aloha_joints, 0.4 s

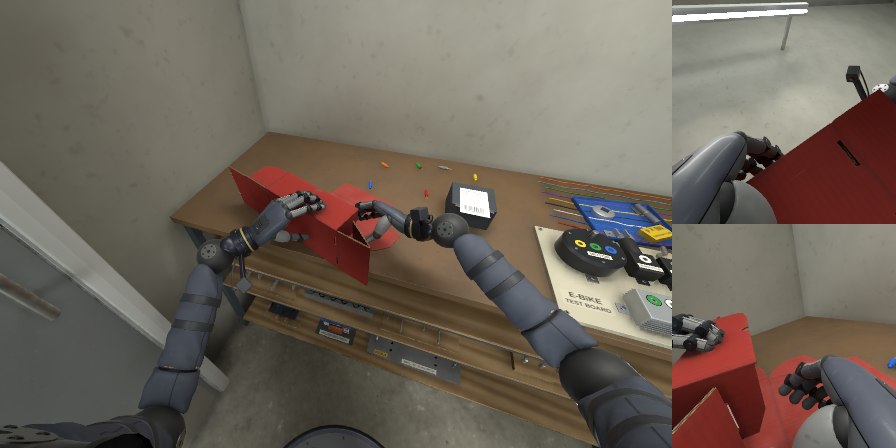R joints 42 26 -47 87 85 -38 13, 582 26 900, -16 78 -60, 89 37 25, 62, tips 14 8 124, 21 86 126, 4 85 126, -12 86 121, -27 88 109. L joints 8 14 3 103 102 -51 -75, 552 128 940, 57 -69 -44, -23 38 -90, 85, tips 15 3 124, 21 -98 125, 4 -97 125, -13 -97 121, -28 -97 106. Torso joints 652. Base. Head 8 45. Camera 129 11 1366, 70 10 -71, 14 -99 0
[0.135, 0.247, 0.057, 1.795, 1.779, -0.896, -1.312, 0.89, 0.015, 0.003, 0.124, 0.021, -0.098, 0.125, 0.004, -0.097, 0.125, -0.013, -0.097, 0.121, -0.028, -0.097, 0.106, 0.736, 0.462, -0.827, 1.521, 1.488, -0.663, 0.227, 0.65, 0.014, 0.008, 0.124, 0.021, 0.086, 0.126, 0.004, 0.085, 0.126, -0.012, 0.086, 0.121, -0.027, 0.088, 0.109, 0.652, 0.000, 0.000, 0.000, 0.139, 0.786]

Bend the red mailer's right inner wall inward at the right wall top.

[0.131, 0.253, 0.052, 1.783, 1.767, -0.902, -1.314, 0.72, 0.015, 0.002, 0.125, 0.021, -0.079, 0.126, 0.004, -0.084, 0.124, -0.013, -0.097, 0.121, -0.028, -0.098, 0.106, 0.758, 0.452, -0.838, 1.511, 1.464, -0.675, 0.257, 0.63, 0.016, 0.010, 0.125, 0.021, 0.086, 0.126, 0.004, 0.085, 0.126, -0.012, 0.086, 0.121, -0.028, 0.087, 0.109, 0.652, 0.000, 0.000, 0.000, 0.139, 0.786]
